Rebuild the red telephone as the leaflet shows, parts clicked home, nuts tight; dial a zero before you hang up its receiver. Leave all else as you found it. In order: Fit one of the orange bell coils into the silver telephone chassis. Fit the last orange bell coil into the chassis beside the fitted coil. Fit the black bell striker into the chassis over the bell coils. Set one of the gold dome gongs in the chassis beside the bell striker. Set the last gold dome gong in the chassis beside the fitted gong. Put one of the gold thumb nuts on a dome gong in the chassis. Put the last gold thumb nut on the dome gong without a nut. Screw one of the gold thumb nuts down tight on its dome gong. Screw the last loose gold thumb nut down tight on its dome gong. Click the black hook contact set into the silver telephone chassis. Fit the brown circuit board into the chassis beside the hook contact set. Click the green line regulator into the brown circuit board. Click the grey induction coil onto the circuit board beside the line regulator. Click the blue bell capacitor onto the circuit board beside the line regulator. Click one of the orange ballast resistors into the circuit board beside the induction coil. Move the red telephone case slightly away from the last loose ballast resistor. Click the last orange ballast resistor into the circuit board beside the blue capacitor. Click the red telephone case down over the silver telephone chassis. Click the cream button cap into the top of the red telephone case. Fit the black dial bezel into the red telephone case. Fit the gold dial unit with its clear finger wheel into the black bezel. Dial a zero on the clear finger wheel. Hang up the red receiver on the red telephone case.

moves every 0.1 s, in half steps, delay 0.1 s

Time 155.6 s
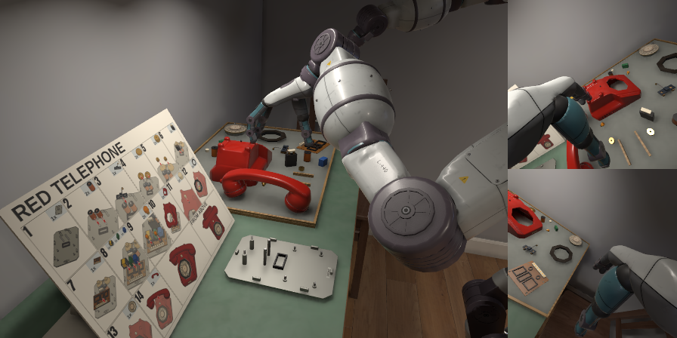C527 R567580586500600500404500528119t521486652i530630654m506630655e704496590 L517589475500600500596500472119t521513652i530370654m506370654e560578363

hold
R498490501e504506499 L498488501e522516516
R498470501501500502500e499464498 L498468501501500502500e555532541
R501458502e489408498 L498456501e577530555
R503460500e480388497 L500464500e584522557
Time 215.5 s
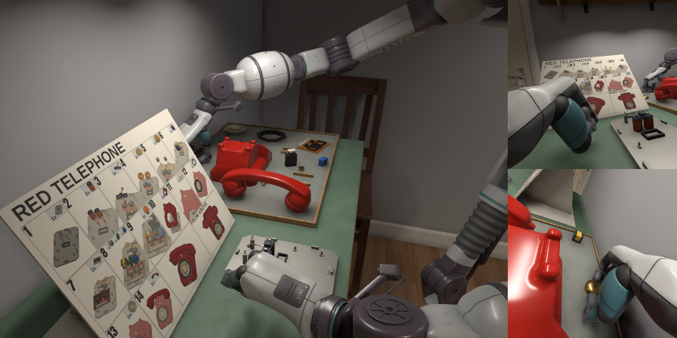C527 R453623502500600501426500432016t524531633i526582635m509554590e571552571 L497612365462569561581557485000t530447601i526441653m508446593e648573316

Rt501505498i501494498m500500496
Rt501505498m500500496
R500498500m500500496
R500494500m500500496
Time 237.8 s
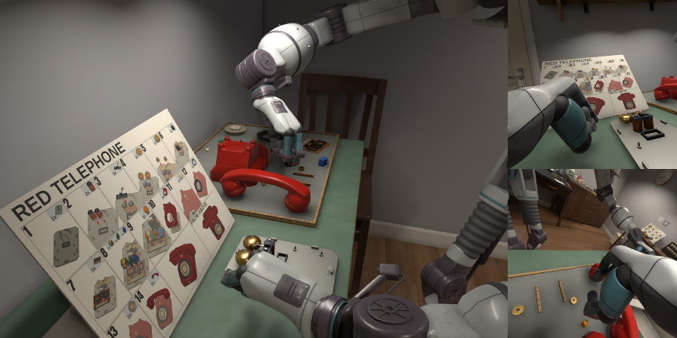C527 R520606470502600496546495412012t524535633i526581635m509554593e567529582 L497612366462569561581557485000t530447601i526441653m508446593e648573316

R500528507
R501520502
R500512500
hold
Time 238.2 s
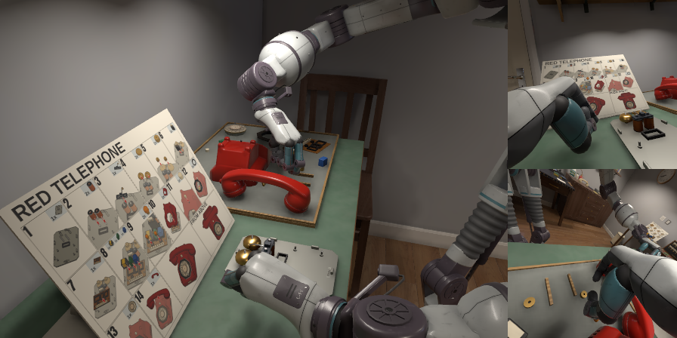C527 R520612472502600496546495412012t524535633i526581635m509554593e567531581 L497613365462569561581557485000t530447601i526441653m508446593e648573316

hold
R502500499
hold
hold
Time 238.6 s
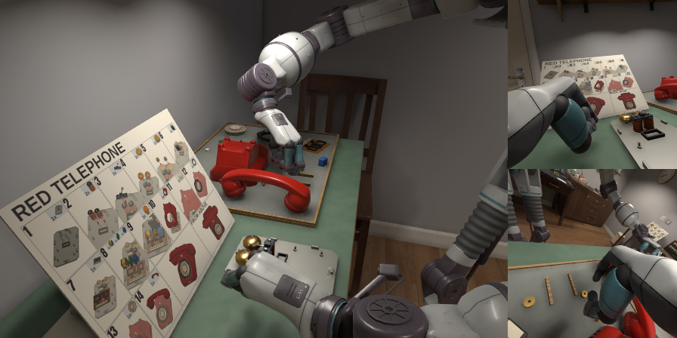C527 R520612472502600496546495412012t524535633i526581635m509554593e567531581 L497612365462569561581557485000t530447601i526441653m508446593e648573316

hold
R500518500
R500538500
R502548499
R499544498
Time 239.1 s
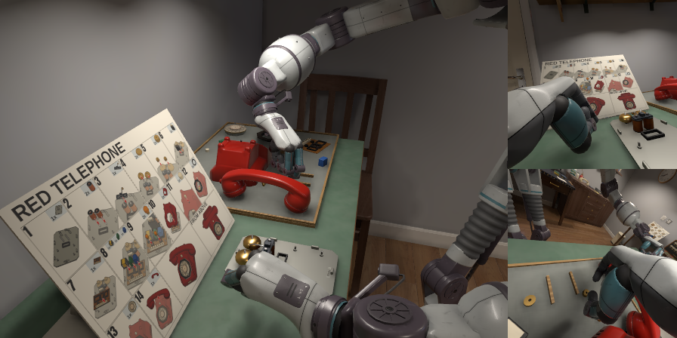C527 R520617471502600496547495412012t524535633i526581635m509554593e567534580 L497613365462569561581557485000t530447601i526441653m508446593e648573316

R500532500
R501520502
R500510500
hold
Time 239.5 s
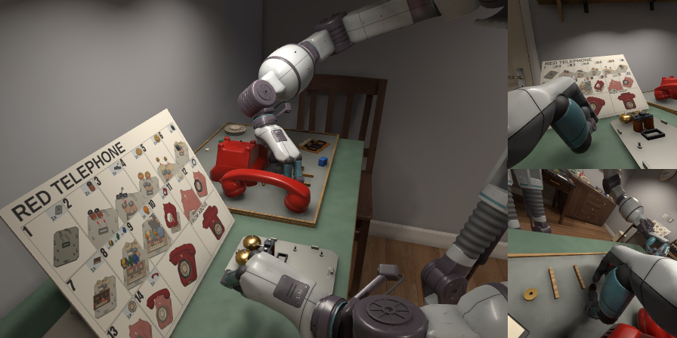C527 R520623471502600496546495412012t524535633i526581635m509554593e567536579 L497612365462569561581557485000t530447601i526441653m508446593e648573316

R500500500
Rt500501500i500499500
Rt500504500i500495500
hold
Rt500504500i501495500
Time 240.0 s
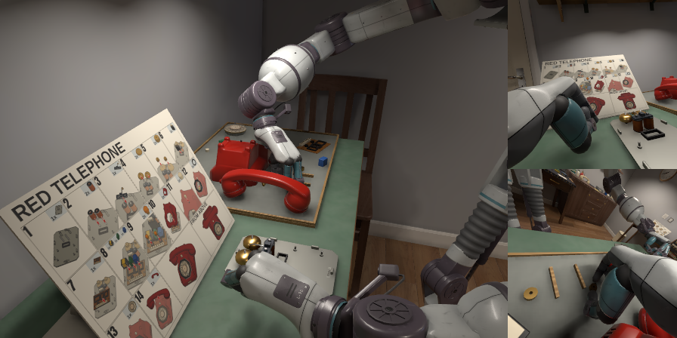C527 R520623471502600496546495412009t524537633i526578635m509554593e567536579 L497612365462569561581557485000t530447601i526441653m508446593e648573316

Ri501495500
Ri501495500
Rt500502500i500495500
Rt500499500i500500499m500500499
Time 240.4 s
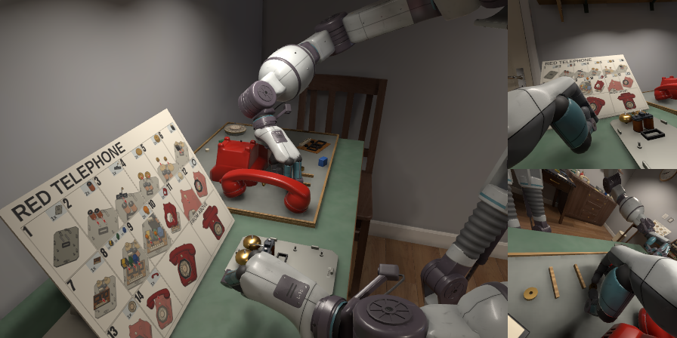C527 R520623471502600496546495412004t524539633i527573635m509554593e567536579 L497612365462569561581557485000t530447601i526441653m508446593e648573316

Rt500502499i500499499m500500496
Ri500499498
Rt501504499i501496499m500500496
Rm500500496
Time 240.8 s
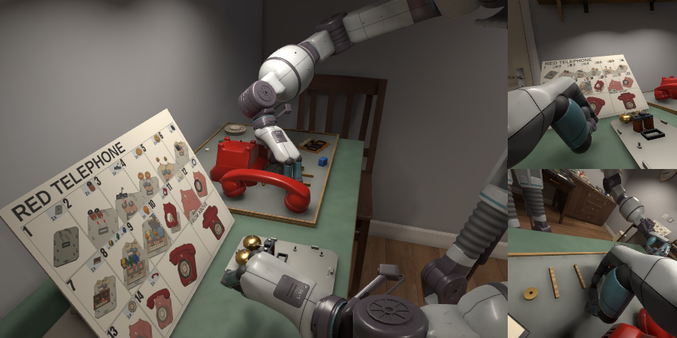C527 R520623471502600496546495412004t524540633i527573635m509554589e567536579 L497613365462569561581557485000t530447601i526441653m508446593e648573316

Rm500500496
R500496500t500504499m500500496
R500494500m500500496
R500494500i500496499m500500496
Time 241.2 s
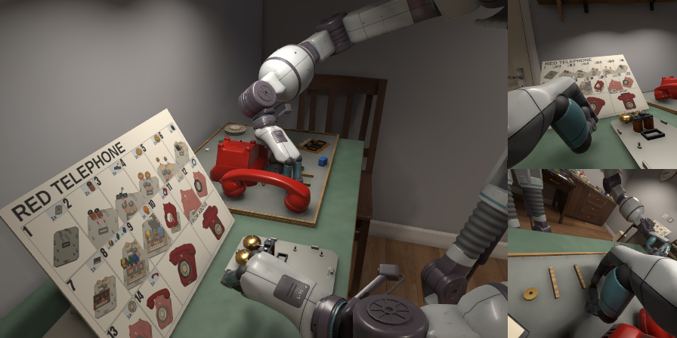C527 R520623471502600496546495412003t524540633i527572635m509555585e567536579 L497613365462569561581557485000t530447601i526441653m508446593e648573316

Rt501504499m500500496
hold
hold
R500490500
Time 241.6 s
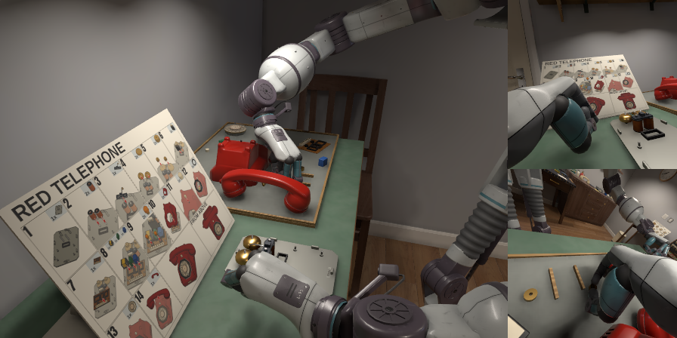C527 R520622471502600496546495412002t524540633i527572636m509555580e567536579 L497612365462569561581557485000t530447601i526441653m508446593e648573316

R500480500
R499468498e496482505
R499458496e495478506
R495436486500502500500
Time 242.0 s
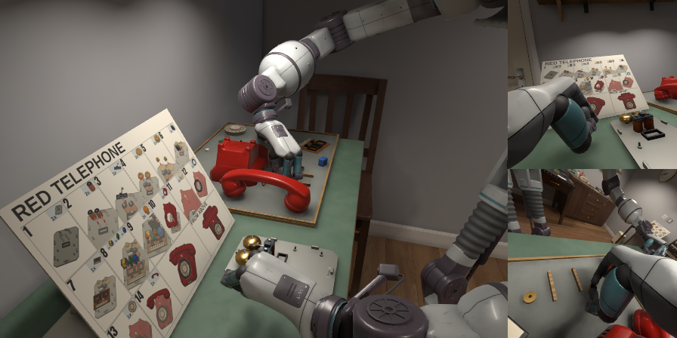C527 R520617471502600496546496412002t524540633i527572636m509555580e567532580 L497612365462569561581557485000t530447601i526441653m508446593e648573316

R491422474500508500500
R483422453500524500500
R478436432499542498500
R473458416499554498500
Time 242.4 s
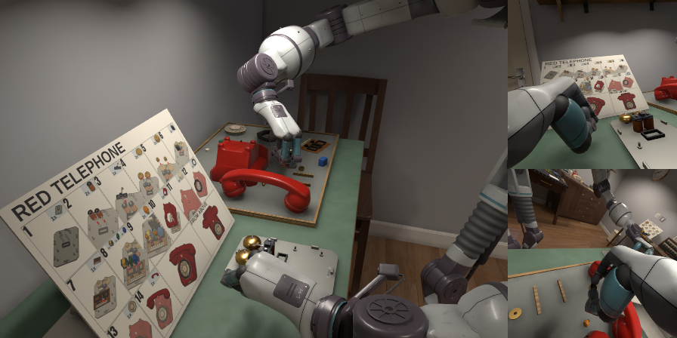C527 R517602464501600496535496406002t524540633i527572636m509555580e565529580 L497612365462569561581557485000t530447601i526441653m508446593e648573316

R469478411500558500500e475504473
R470494408498558501500e472510466
R469502406498558501500
R469510406498560501500
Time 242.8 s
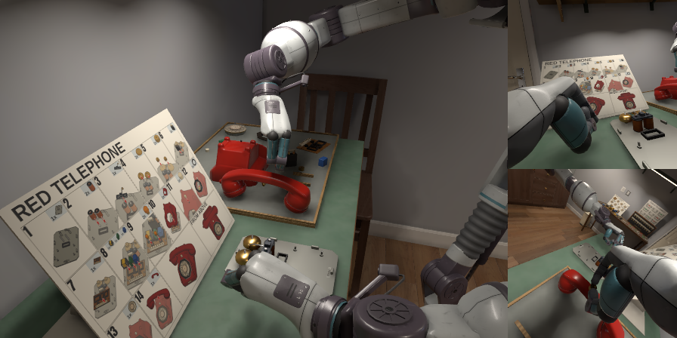C527 R511597445501600496493496400002t524540633i527572636m509555580e558532572 L497612365462569561581557485000t530447601i526441653m508446593e648573316

R469514406500560503500
R471520407500558503500
R471522407500558503500
R471528412500554503500
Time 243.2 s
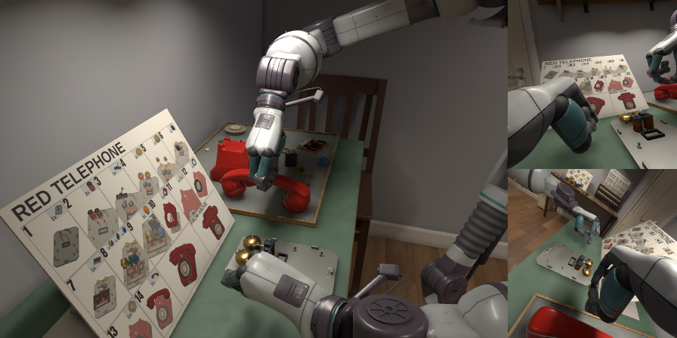C527 R504601425499600496451496413002t524540633i527572636m509555580e552543556 L497612365462569561581557485000t530447601i526441653m508446593e648573316

R472532419501548504500
R479538434501532504500
R483538450501518504500
R490534473
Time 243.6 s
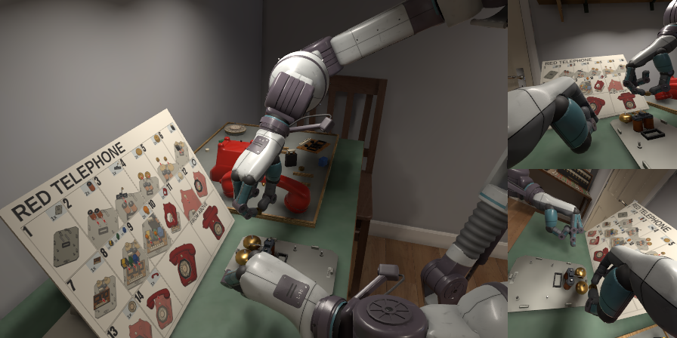C527 R498607409497600496428496431002t524540633i527572636m509555580e550554539 L497613365462569561581557485000t530447601i526441653m508446593e648573316

R495528486
R496520495
R502514499
hold
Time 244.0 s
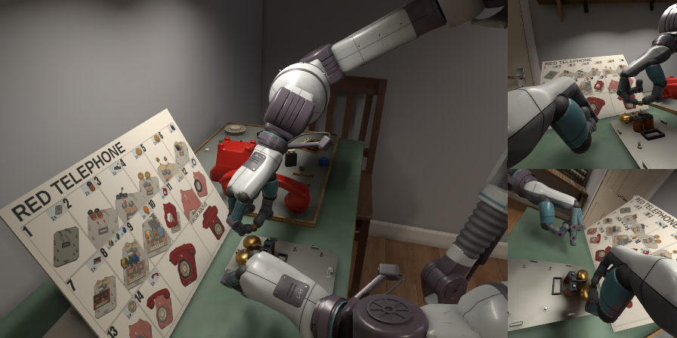C527 R497612406496600497427495432002t524540633i527572636m509555580e551557537 L497612366462569561581557485000t530447601i526441653m508446593e648573316

hold
hold
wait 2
R497506500501502502500
R494510499502502503500
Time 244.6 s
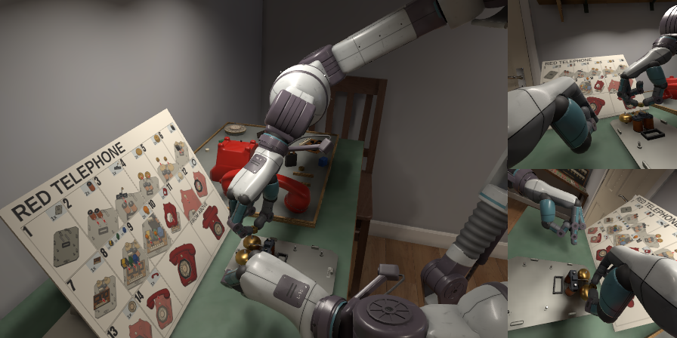C527 R497613406496600497427495432002t524540633i527572636m509555580e551557537 L497612365462569561581557485000t530447601i526441653m508446593e648573316

R497512500
R500512500
R500512500
R500510500
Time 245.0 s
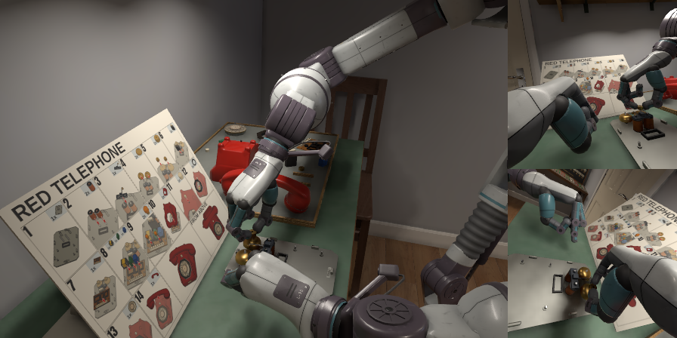C527 R497616406495600498426495433002t524540633i527572636m509555580e552558536 L497612365462569561581557485000t530447601i526441653m508446593e648573316

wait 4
Rt501503499i500498499m500501500
Rt500501500i500499500
Rt500499500i500501500m500499500
Rm500499500
Rt500499500i500501500
Rt500499500i500501500
Rt500497500i499503500
Rt500495500i499507500m500500504
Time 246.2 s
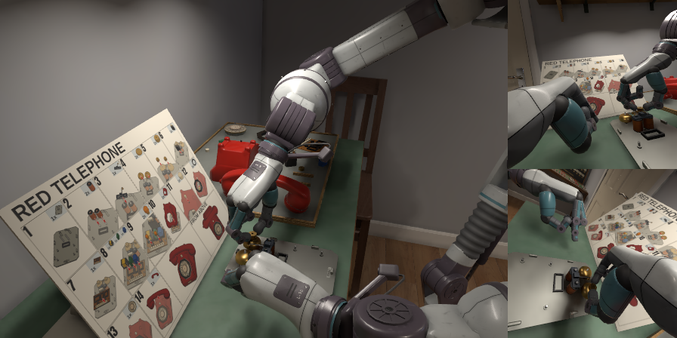C527 R497616406495600498426495433006t524538633i527574636m509554580e552558536 L497612365462569561581557485000t530447601i526441653m508446593e648573316

Ri499505500m500500507
Rt501499500i500503499m500500508
Rt500502500m500500508
Rm500500506
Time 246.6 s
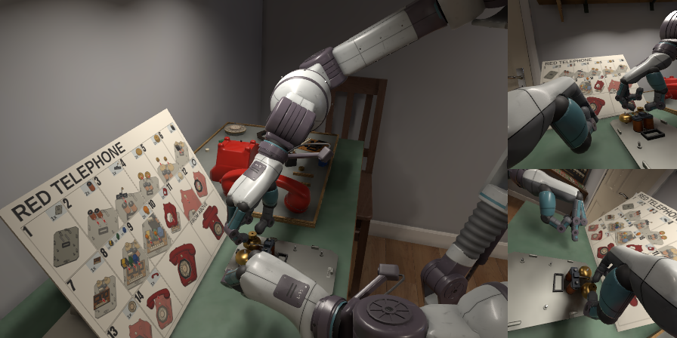C527 R497616406495600498426495433011t524535633i526579635m509554589e552558536 L497612365462569561581557485000t530447601i526441653m508446593e648573316

Rt500502500
hold
hold
R500484500t500498500i499502500e492488503
R501464504m500500501
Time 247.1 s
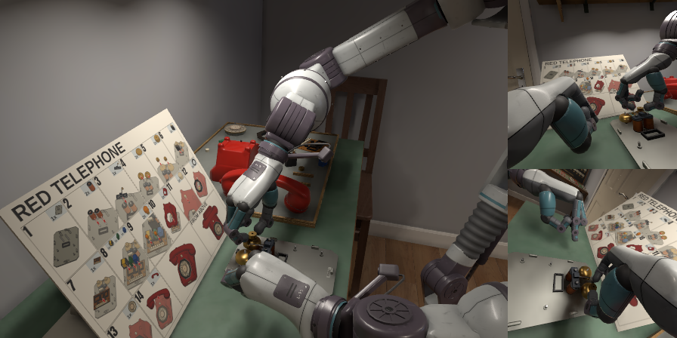C527 R497616406495600498426495433009t524537633i526579635m509554592e551558536 L497612365462569561581557485000t530447601i526441653m508446593e648573316

R508442521500496500500i500502500
R518434541500486500500
R525438564500466500500
R532456581499446498500
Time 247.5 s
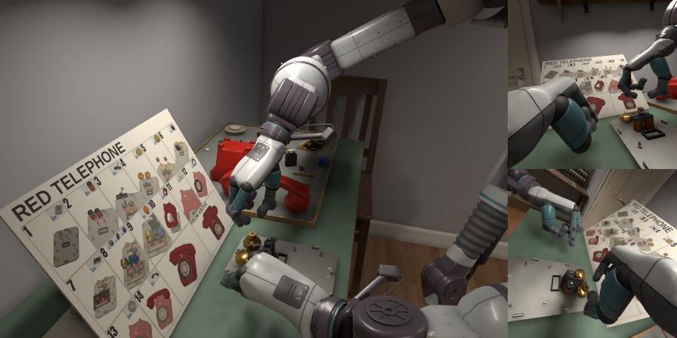C527 R499603411494600497432494427012t524535633i526581635m509554593e551549547 L497612365462569561581557485000t530447601i526441653m508446593e648573316

R532474584500436497500
R528482576500434497500e506418575
R525490568499436496500e505426558
R523492565499438496500
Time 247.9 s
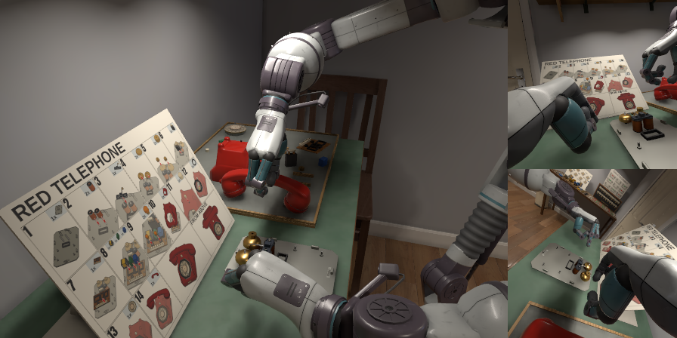C527 R506598428495600496472495404012t524535633i526581635m509554593e553533564 L497612366462569561581557485000t530447601i526441653m508446593e648573316

R524496567499436496500
R526498570499434496500
R528496571500432497500
R529496573500430497500
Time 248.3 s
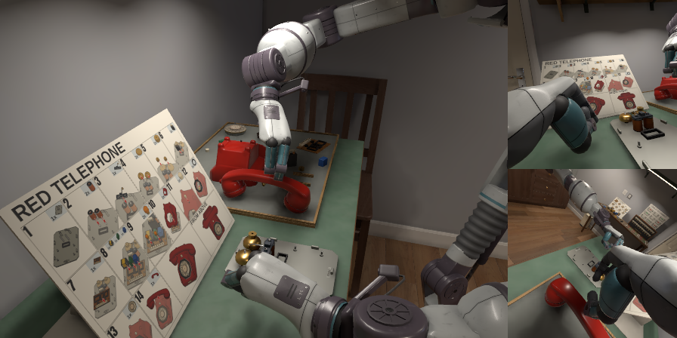C527 R512597443498600495519495402012t524535633i526582635m509554593e556529570 L497613366462569561581557485000t530447601i526441653m508446593e648573317

R529496573500430497500
R529496573502428496500e494492499
R529496573502428496500e489490495
R529498573503428498500e491490494
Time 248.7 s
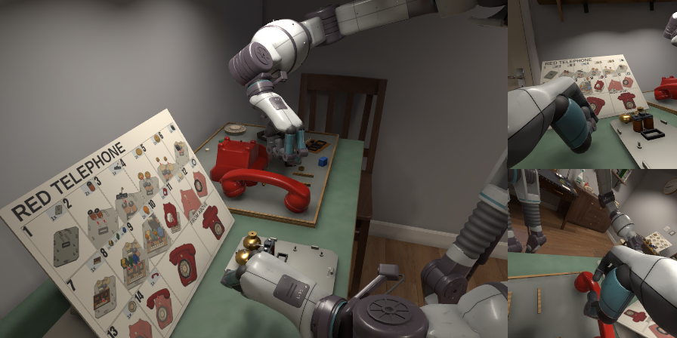C527 R519596459501600495566495425012t524535633i526582635m509554593e556528571 L497612365462569561581557485000t530447601i526441653m508446593e648573316

R529500573503430498500e494492495
R529498573503430498500e492488496
R532504574503428498500e490484497
R532508574504428499500e494486499
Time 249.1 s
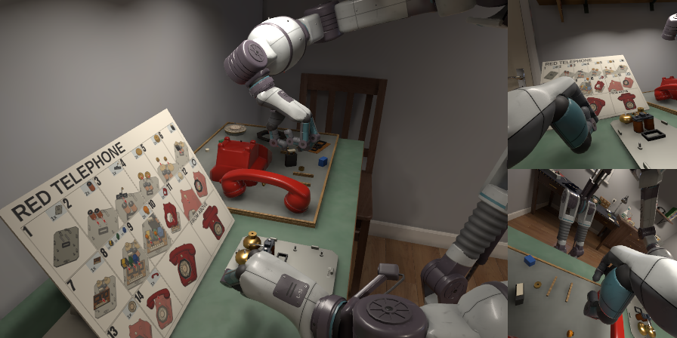C527 R525596474504600497594495467012t524535633i526582635m509554593e555525572 L497613366462569561581557485000t530447601i526441653m508446593e648573316

R530516575504432499500e502490506
R534532580504438499500
R530546572503452498500
R522554553502474499500
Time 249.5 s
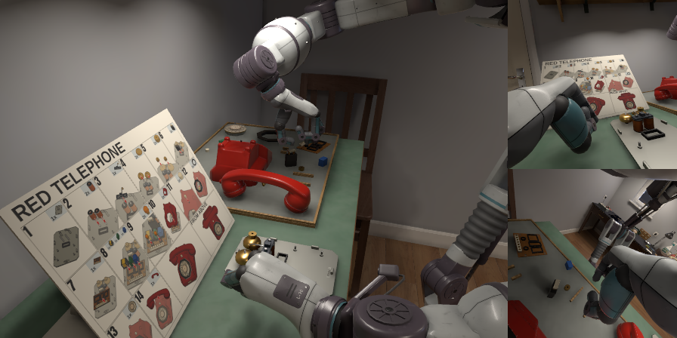C527 R532601491505600500599496514012t524535633i526582635m509554593e558524575 L497613365462569561581557485000t530447601i526441653m508446593e648573316

R514552532503490500500
R506538515
R502526506
R501516502
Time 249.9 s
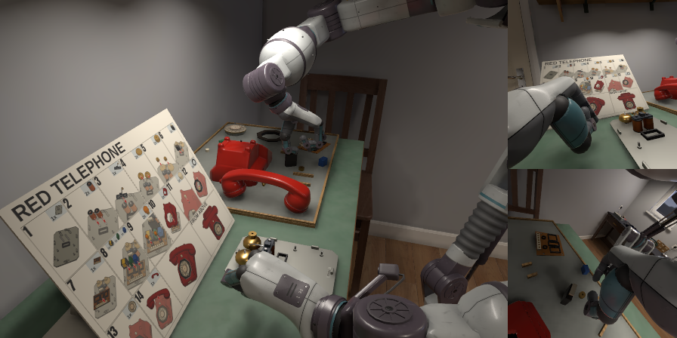C527 R534610497505600501598495522012t524535633i526582635m509554593e560526576 L497612366462569561581557485000t530447601i526441653m508446593e648573316

R500508500
R500504500
hold
hold
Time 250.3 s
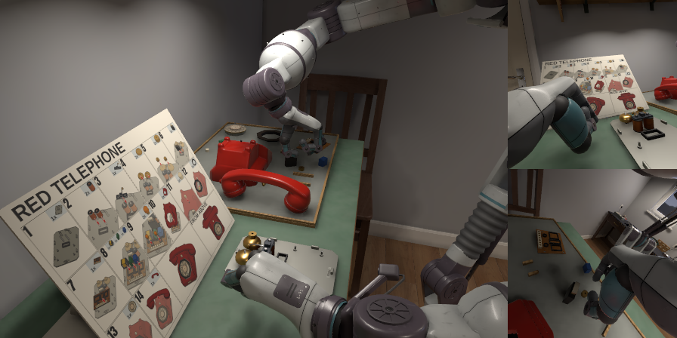C527 R534612497505600501598495522012t524535633i526582635m509554593e560526576 L497612365462569561581557485000t530447601i526441653m508446593e648573316

hold
hold
R502518499
R503536498500498500500
R504548499
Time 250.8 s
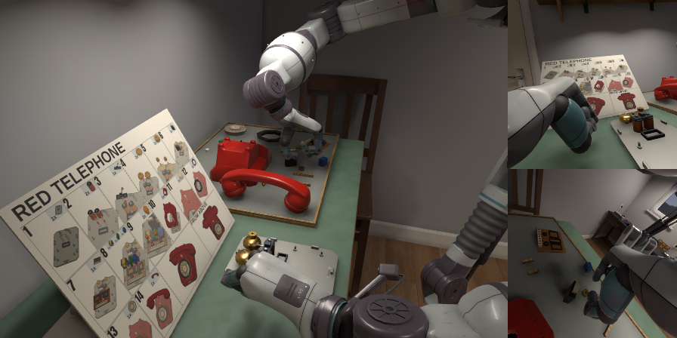C527 R535616497505600502597495522012t524535633i526582635m509554593e560528575 L497613365462569561581557485000t530447601i526441653m508446593e648573316

R500544500e496512488
R500534500500500500500
R500520500
hold
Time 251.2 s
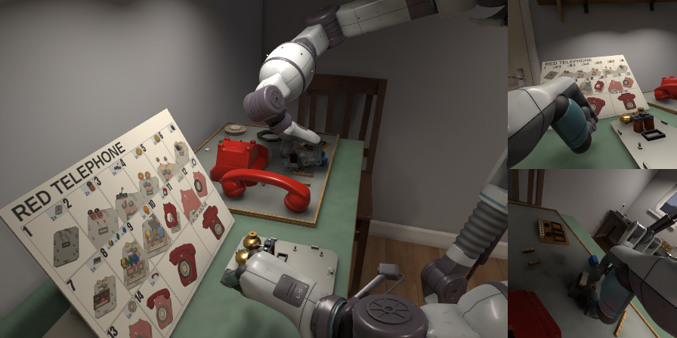C527 R535623497505600502597495522012t524535633i526582635m509554593e559531573 L497613365462569561581557485000t530447601i526441653m508446593e648573316

R500502500
hold
Rt500502500i500499500
Rt500505500i500495500
hold
Ri500495500
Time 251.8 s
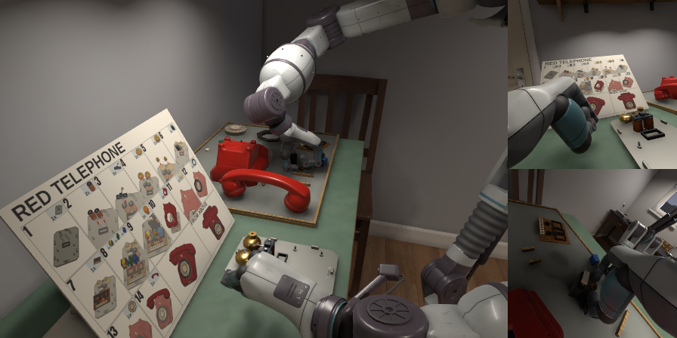C527 R535624497505600502597495522008t524538633i526579635m509554593e559531573 L497613365462569561581557485000t530447601i526441653m508446593e648573316

Ri500495500
Ri500495500
Rt500502500i500495500
Rt500499500i500500499
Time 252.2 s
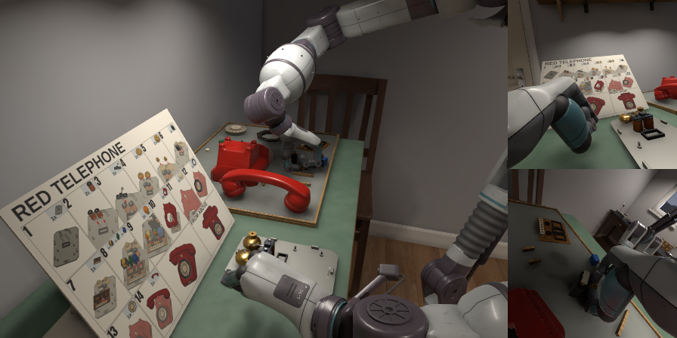C527 R535624497505600502597495522004t524540633i527573635m509554593e559531573 L497612365462569561581557485000t530447601i526441653m508446593e648573316

Rt500501499i500499499m500500497
Rt501502498i501498498m500499496
Rt501504499i501496499
Rm500500496
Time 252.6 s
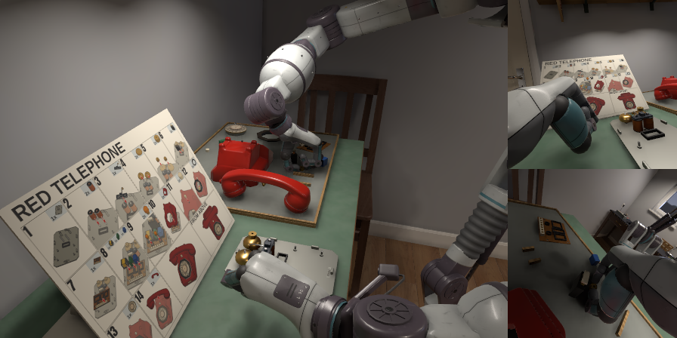C527 R535624497505600502597495522003t524540632i527573635m509554590e559531573 L497612365462569561581557485000t530447601i526441653m508446593e648573316

Rm500500496
R500496500m500500496
R500494500t500504499i500496499m500500496
R500494500m500500496
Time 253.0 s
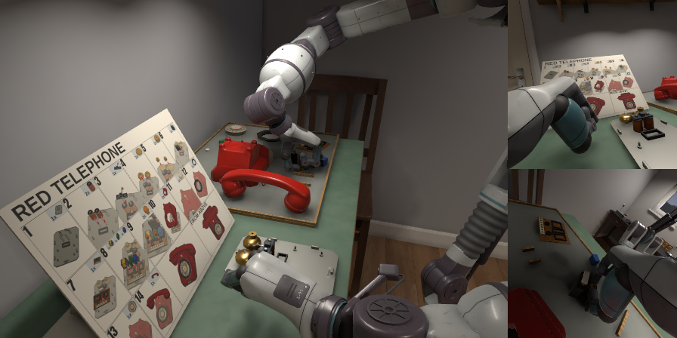C527 R535623497505600502597495522002t524540633i527572635m509553585e559530573 L497612365462569561581557485000t530447601i526441653m508446593e648573316

hold
Rm500501497
hold
R500498500
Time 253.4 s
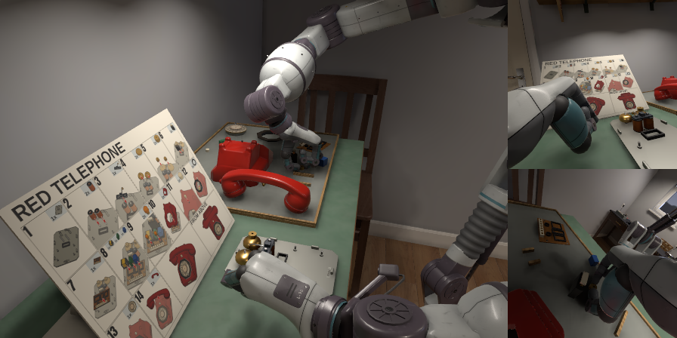C527 R535623497505600502597495522002t524541633i527572636m509554581e559530573 L497612365462569561581557485000t530447601i526441653m508446593e648573316

R500490500
R500480500
R499468498
R498454494
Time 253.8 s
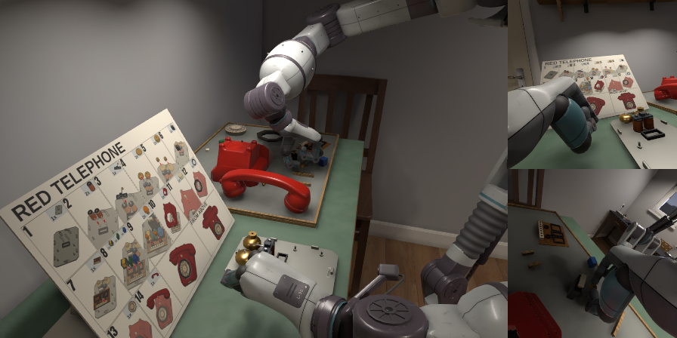C527 R535618497505600502597495522002t524541633i527572636m509555580e559529574 L497612365462569561581557485000t530447601i526441653m508446593e648573316

R493432483500502500500
R488416469500506500500
R477420442500516497500e472482476
R467434418500526497500
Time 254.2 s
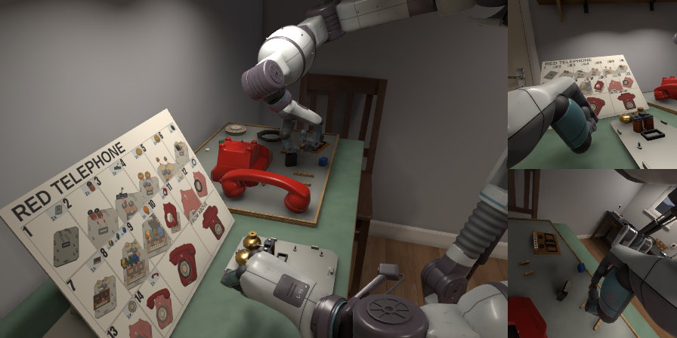C527 R532602490505600501598495517002t524541633i527572636m509555580e556525573 L497612366462569561581557485000t530447601i526441653m508446593e648573317

R458456399500536500500
R456478393500544500500
R456496389500546500500
R456506389498546501500e467520438
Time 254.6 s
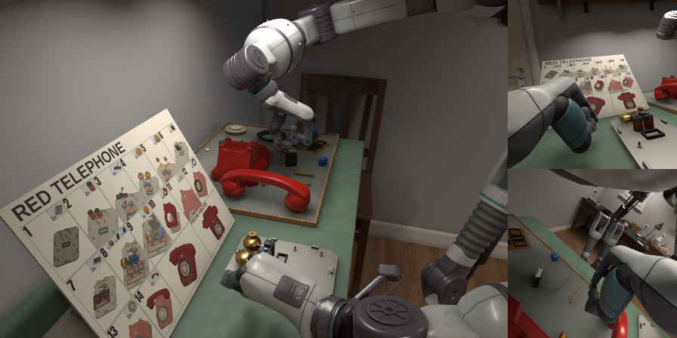C527 R523596467505600501599495487002t524541633i527572636m509555580e548528559 L497613365462569561581557485000t530447601i526441653m508446593e648573316

R456510389498546501500e471518440
R454510387498548501500e475520439
R454510387498548501500e478522439
R454510387497548502500e480520443
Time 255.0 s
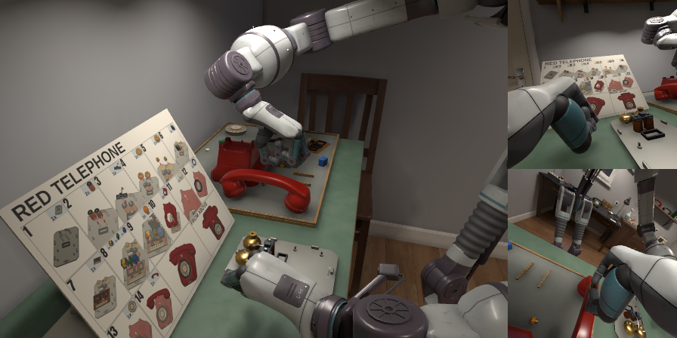C527 R514598443506600499588495454002t524541633i527572636m509555580e542532545 L497612365462569561581557485000t530447601i526441653m508446593e648573316

R456512389498546504500
R456512389498546504500
R457514388498548504500
R456516389498546504500e487514438
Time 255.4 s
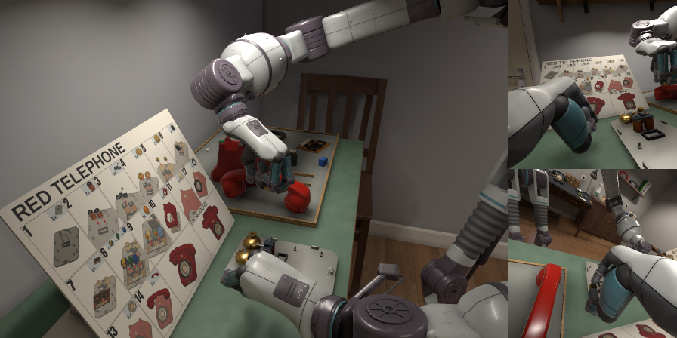C527 R504600419504600498567495426002t524541633i527572636m509555580e538537531 L497612365462569561581557485000t530447601i526441653m508446593e648573316

R456522393498540504500e488510432
R459528401498532504500e490514428
R470536418497522502500e496518434
R476540441498512504500e499520444
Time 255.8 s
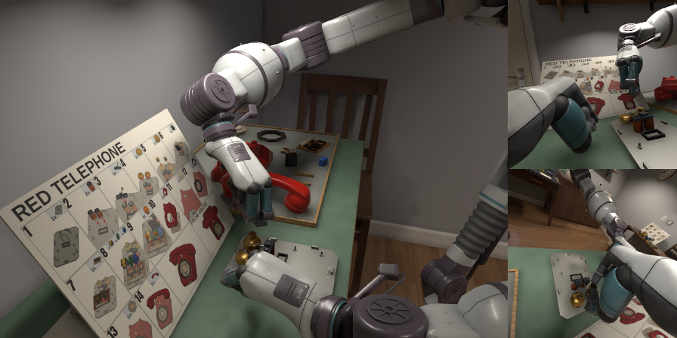C527 R496606397504600497548495413002t524541633i527572636m509555580e535539515 L497613365462570561581557485000t530447601i526441653m508446593e648573316

R485534466e501516464
R494532485e503514480
R496522495
R497512500
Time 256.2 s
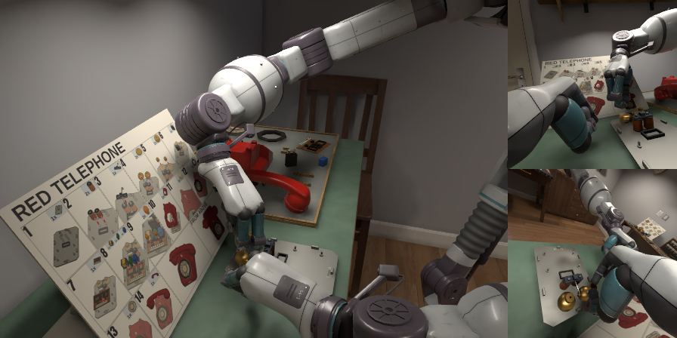C527 R494612392502600496547496412002t524541633i527572636m509555580e536542509 L497612365462569561581557485000t530447601i526441653m508446593e648573316

hold
hold
hold
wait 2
R502506499499500498500
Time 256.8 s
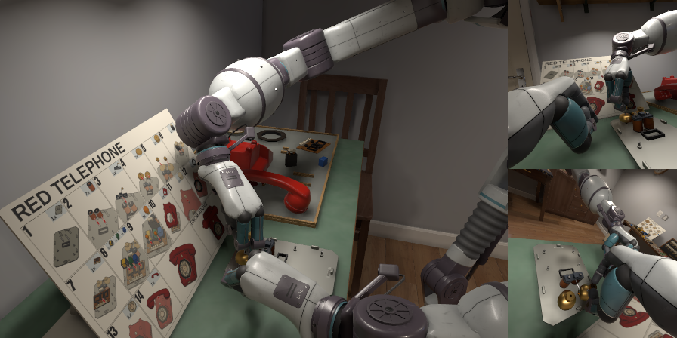C527 R494612392502600496547496412002t524541633i527572636m509555580e536542509 L497612365462569561581557485000t530447601i526441653m508446593e648573316

R503512500
R503512500
R500510500
R500510500
